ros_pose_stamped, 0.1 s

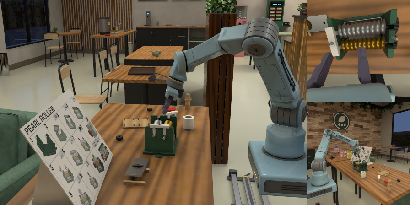R 536 48 169, 37 8 -93, 10 -99 -4, 52. Base. Camera 399 1298 547, 14 -95 -27, -99 -14 0
pose: {position: {x: 0.5360, y: 0.0477, z: 0.1689}, orientation: {x: -0.981, y: -0.043, z: -0.188, w: 0.030}}
gripper: {position: 0.0519}
base: {forward: 0.0000, left: 0.0000, turn_left: 0.000}

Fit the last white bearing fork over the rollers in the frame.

pose: {position: {x: 0.5341, y: -0.0097, z: 0.1688}, orientation: {x: -0.974, y: -0.086, z: -0.204, w: 0.038}}
